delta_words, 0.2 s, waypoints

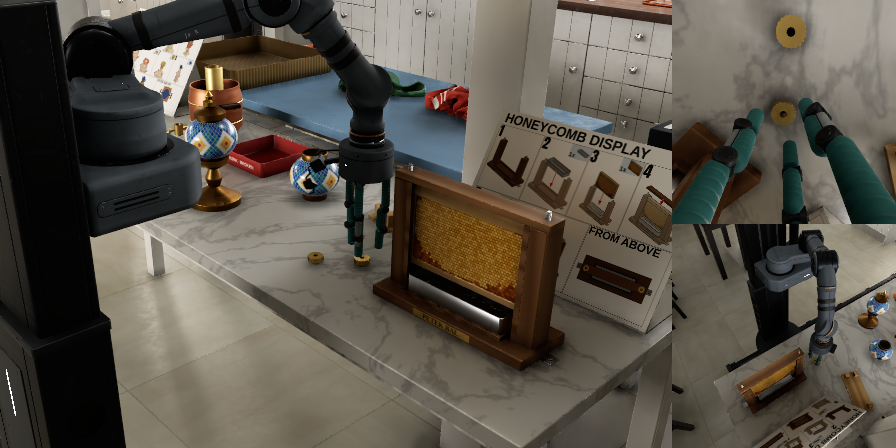R 57 637 1305, -1 100 -1, -67 0 74, 46. Base. Camera 1424, 0 42 91, 100 -1 0

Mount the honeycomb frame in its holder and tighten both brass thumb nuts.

R right 1 near 1 tipaway 0 B500500500
